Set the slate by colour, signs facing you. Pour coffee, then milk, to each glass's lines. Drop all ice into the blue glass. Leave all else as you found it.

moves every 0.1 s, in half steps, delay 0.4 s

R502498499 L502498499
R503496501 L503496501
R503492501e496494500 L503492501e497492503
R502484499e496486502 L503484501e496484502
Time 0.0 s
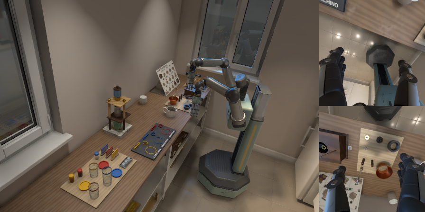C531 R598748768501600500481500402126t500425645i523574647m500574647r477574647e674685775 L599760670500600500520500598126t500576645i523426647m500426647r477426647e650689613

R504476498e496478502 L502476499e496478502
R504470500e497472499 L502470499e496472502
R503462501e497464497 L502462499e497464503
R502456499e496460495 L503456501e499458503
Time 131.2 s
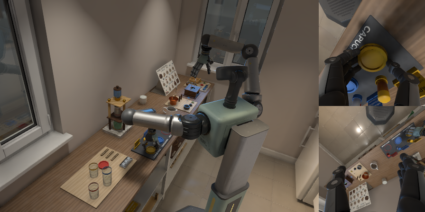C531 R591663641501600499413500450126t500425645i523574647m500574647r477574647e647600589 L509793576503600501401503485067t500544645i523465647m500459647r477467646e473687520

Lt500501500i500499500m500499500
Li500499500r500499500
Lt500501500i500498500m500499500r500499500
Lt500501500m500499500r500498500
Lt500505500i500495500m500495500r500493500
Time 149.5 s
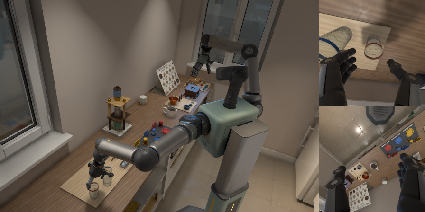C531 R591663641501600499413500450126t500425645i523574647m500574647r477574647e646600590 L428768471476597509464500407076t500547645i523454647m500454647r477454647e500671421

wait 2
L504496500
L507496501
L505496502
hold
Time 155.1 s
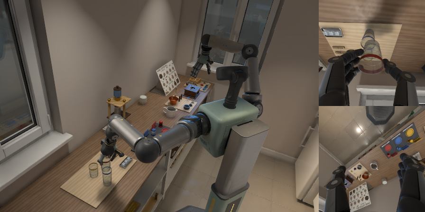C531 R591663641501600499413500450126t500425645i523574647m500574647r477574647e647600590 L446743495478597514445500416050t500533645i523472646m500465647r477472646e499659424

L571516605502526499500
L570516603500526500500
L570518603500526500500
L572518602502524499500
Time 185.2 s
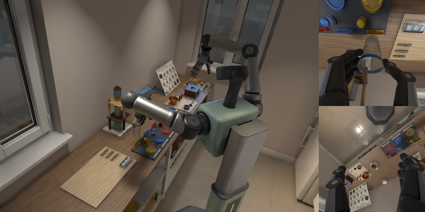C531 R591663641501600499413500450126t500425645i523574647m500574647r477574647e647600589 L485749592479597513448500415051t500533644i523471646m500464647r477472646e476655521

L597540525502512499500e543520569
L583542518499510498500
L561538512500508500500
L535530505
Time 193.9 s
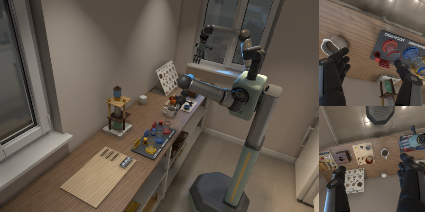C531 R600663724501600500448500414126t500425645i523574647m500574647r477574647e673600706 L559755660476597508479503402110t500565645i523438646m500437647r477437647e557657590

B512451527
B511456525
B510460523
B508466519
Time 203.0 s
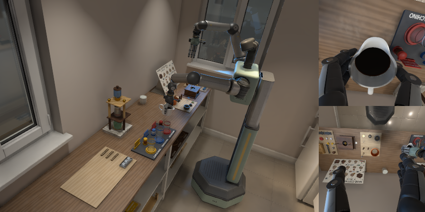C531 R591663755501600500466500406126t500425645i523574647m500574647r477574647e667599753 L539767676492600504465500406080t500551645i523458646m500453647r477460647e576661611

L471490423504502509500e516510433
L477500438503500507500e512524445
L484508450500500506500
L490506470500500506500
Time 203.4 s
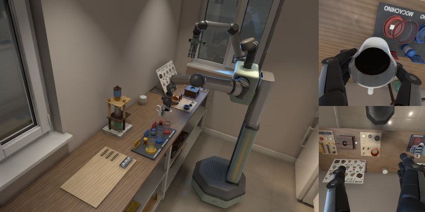C531 R591663755501600500466500406126t500425645i523574647m500574647r477574647e667600753 L530761657484598507463500407080t500551645i523458646m500453647r477460647e579657593

L497504486
L501500497
hold
hold
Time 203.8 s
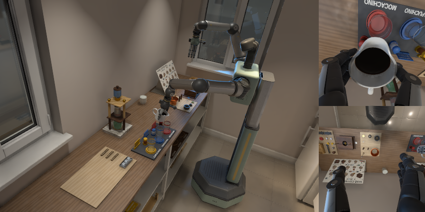C531 R591663755501600500466500406126t500425645i523574647m500574647r477574647e667600752 L525762644479597509462500407080t500551645i523458646m500453647r477460647e582661583

hold
hold
hold
L503494503
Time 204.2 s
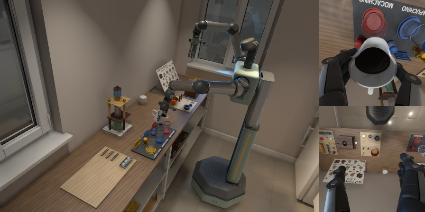C531 R591663755501600500466500406126t500425645i523574647m500574647r477574647e667600753 L524763643478597509463500407080t500551645i523458646m500453647r477460647e582662583

L504492505
hold
L503494503
hold
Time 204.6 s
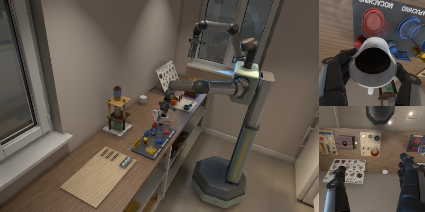C531 R591663755501600500466500406126t500425645i523574647m500574647r477574647e667600752 L524763643478597509463500407080t500551645i523458646m500453647r477460647e582661583

hold
hold
hold
hold
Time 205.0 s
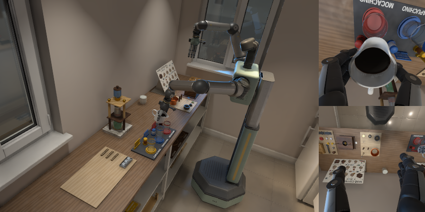C531 R591663755501600500466500406126t500425645i523574647m500574647r477574647e667600752 L524763643478597509463500407080t500551645i523458646m500453647r477460647e582661583

hold
hold
hold
hold
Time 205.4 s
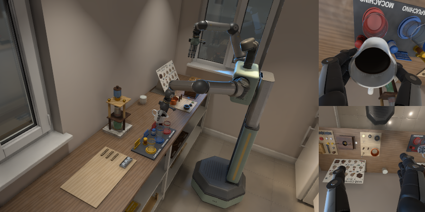C531 R591663755501600500466500406126t500425645i523574647m500574647r477574647e667600752 L524763643478597509463500407080t500551645i523458646m500453647r477460647e582661583

hold
hold
hold
hold
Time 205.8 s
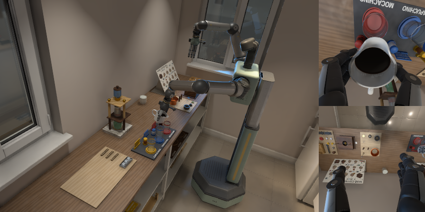C531 R591663755501600500466500406126t500425645i523574647m500574647r477574647e667600752 L524763643478597509463500407080t500551645i523458646m500453647r477460647e582661583

L501510502503502507500e501520491
L497524503506502515500e504542477
L500524500509502522500e511540463
L502508499512500530500e519522456
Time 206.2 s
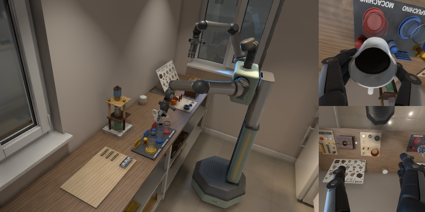C531 R591663755501600500466500406126t500425645i523574647m500574647r477574647e667600752 L524763643478597509463500407080t500551645i523458646m500453647r477460647e582661583

L506498500511500528500
L509492501509500522500
L505490502506500515500
L503494501503500507500
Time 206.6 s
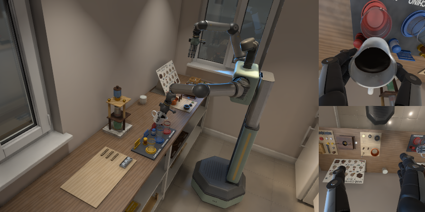C531 R591663755501600500466500406126t500425645i523574647m500574647r477574647e667599753 L523768644466593514462500408080t500551645i523458646m500453647r477460647e584668575

L503496501502500504500
L503494501502500504500
L504494500502500504500
L506494500502500504500
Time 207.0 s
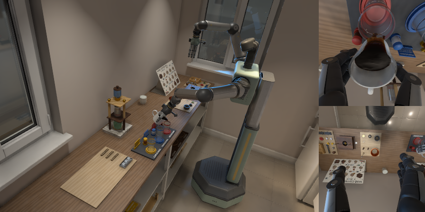C531 R591663755501600500466500406126t500425645i523574647m500574647r477574647e667600753 L523767644453586519462500408080t500551645i523458646m500453647r477460647e587670570

L506494500502500504500
L504494500502500506500
hold
L504494500502500504500
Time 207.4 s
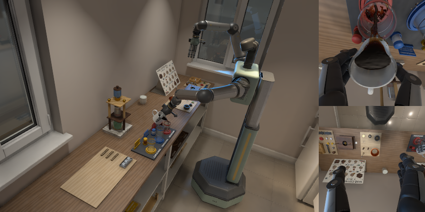C531 R591663755501600500466500406126t500425645i523574647m500574647r477574647e667600753 L523767644451585520462500407080t500551645i523458646m500453647r477460647e588671569

L503494503502500504500
L505494502502500504500
L504494500502502504500
L504494498502500504500
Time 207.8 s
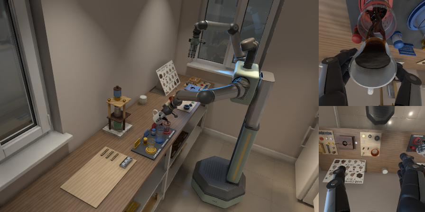C531 R591663755501600500466500406126t500425645i523574647m500574647r477574647e667600753 L523767644449583521462500407080t500551645i523458646m500453647r477460647e589671568

hold
hold
L502496504498502494500
L502498504495502487500
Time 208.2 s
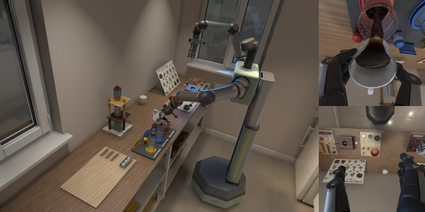C531 R591663755501600500466500406126t500425645i523574647m500574647r477574647e667600753 L523767644447582522462500408080t500551645i523458646m500453647r477460647e590672566

L499498503489500479500
L499500503486498471500
L499496503490498476500
L503494501494500485500
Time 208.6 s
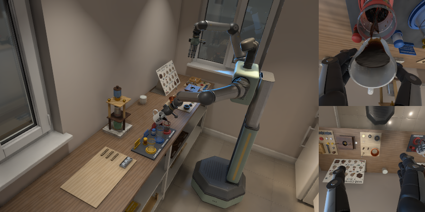C531 R591663755501600500466500406126t500425645i523574647m500574647r477574647e667600753 L523767644449583522461500408080t500551645i523458646m500453647r477460647e589671568

hold
L504492500499500498500
hold
hold
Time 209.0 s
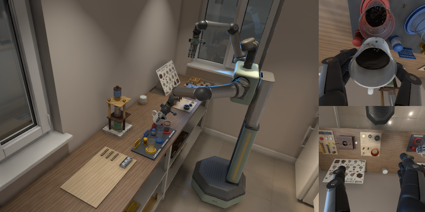C531 R591663755501600500466500406126t500425645i523574647m500574647r477574647e667600753 L523768644464592515462500408080t500551645i523458646m500453647r477460647e584669576

hold
hold
hold
hold
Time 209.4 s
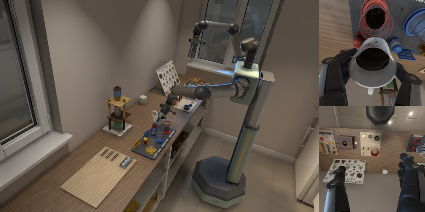C531 R591663755501600500466500406126t500425645i523574647m500574647r477574647e667599753 L523768644466593514462500408080t500551645i523458646m500453647r477460647e584668576

hold
hold
hold
hold
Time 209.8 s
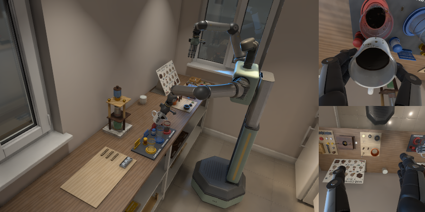C531 R591663755501600500466500406126t500425645i523574647m500574647r477574647e667600753 L523768644466593514462500408080t500551645i523458646m500453647r477460647e584669576

hold
hold
hold
hold
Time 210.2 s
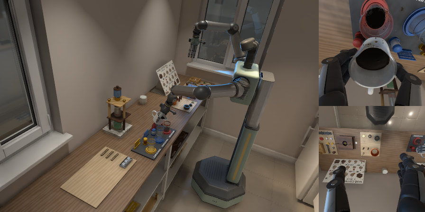C531 R591663755501600500466500406126t500425645i523574647m500574647r477574647e667600753 L523768644466593514462500408080t500551645i523458646m500453647r477460647e584669576

hold
hold
hold
hold
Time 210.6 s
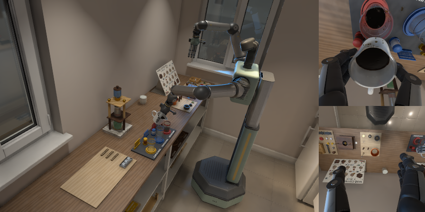C531 R591663755501600500466500406126t500425645i523574647m500574647r477574647e667600753 L523768644466593514462500408080t500551645i523458646m500453647r477460647e584669576

hold
hold
hold
hold
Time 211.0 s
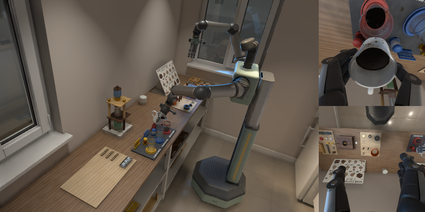C531 R591663755501600500466500406126t500425645i523574647m500574647r477574647e667600753 L523768644466593514462500408080t500551645i523458646m500453647r477460647e584669576

hold
hold
hold
hold
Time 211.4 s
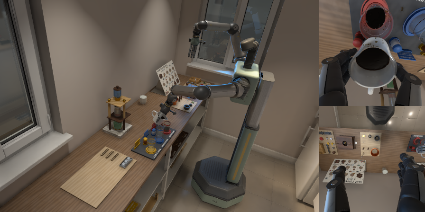C531 R591663755501600500466500406126t500425645i523574647m500574647r477574647e667600753 L523768644466593514462500408080t500551645i523458646m500453647r477460647e584669576

hold
hold
hold
hold
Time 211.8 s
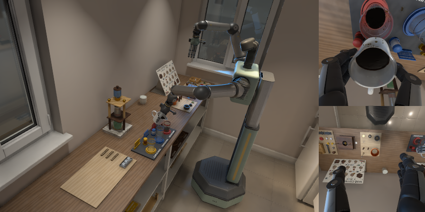C531 R591663755501600500466500406126t500425645i523574647m500574647r477574647e667600753 L523768644466593514462500408080t500551645i523458646m500453647r477460647e584669576

hold
hold
hold
hold
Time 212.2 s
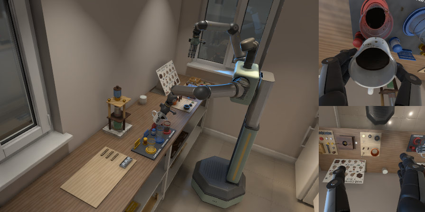C531 R591663755501600500466500406126t500425645i523574647m500574647r477574647e667600753 L523768644466593514462500408080t500551645i523458646m500453647r477460647e584669576

hold
hold
hold
hold
